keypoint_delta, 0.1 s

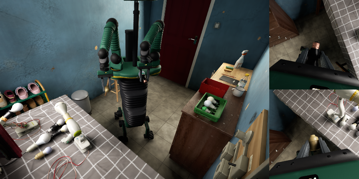R -186 596 846, 9 94 -33, -97 1 -23, 36. L 99 556 938, 5 98 -17, -97 1 -23, 45. Base. Camera 928, 2 57 82, 100 -4 0

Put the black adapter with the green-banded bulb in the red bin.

R507498501488501497507500502 L507500501508499502489500497 B516545554
